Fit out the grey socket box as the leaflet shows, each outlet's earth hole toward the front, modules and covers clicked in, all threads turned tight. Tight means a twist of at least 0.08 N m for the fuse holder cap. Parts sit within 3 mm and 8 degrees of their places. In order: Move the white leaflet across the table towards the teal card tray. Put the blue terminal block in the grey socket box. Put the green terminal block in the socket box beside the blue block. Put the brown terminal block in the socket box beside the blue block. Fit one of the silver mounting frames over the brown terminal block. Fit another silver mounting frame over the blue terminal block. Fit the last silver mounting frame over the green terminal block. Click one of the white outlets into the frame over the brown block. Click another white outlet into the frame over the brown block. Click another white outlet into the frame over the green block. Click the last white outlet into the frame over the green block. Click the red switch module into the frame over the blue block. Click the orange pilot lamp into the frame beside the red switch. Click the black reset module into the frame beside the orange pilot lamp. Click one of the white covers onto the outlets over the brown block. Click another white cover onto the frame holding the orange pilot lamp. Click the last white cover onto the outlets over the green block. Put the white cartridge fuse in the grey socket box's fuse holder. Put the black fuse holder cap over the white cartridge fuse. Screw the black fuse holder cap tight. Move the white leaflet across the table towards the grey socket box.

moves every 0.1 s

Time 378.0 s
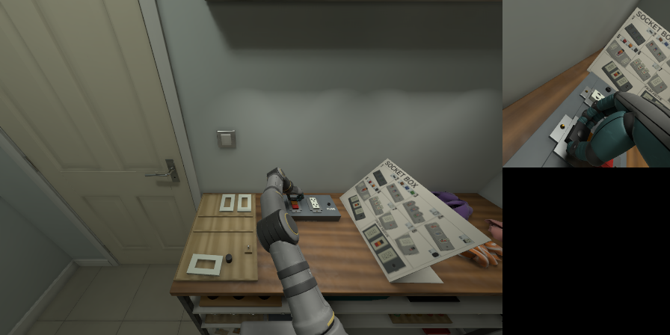C535 R556656404502598519600498500023t515521604i520557605m507557605e519596316

hold
R500509499t503538482i497479493m498481492
R500509498t503539480i497479492m498480491
R500510498
Ri498478492
R500511499
hold
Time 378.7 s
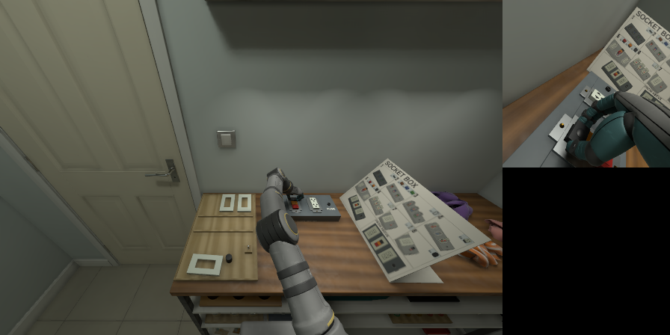C535 R556656403502598519600498500023t516521604i521557605m509557604e519596316

hold
R500505501t501531487i497484494m496485494
R500500501t500511498i499494499m498495499
R500499501t500499500i500501500m501500500
R500498501t500499500i500501500m501501500
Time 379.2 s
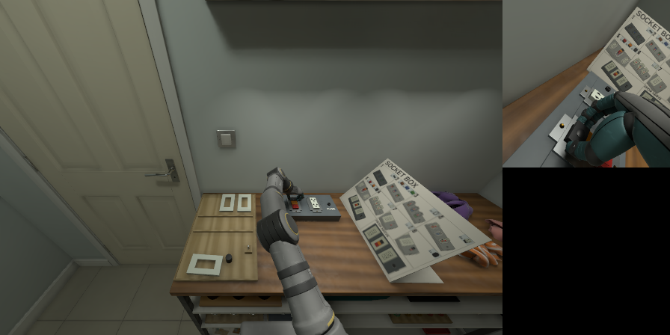C535 R556655403502598518600498499026t516520605i521558606m508558605e519596316

R500493501t500499500i500502500m501501500
R500489500t500498500i500502500m500501500
R500486500t500495500i500505500m500505500
R499488500t498495500i499504500m499506500
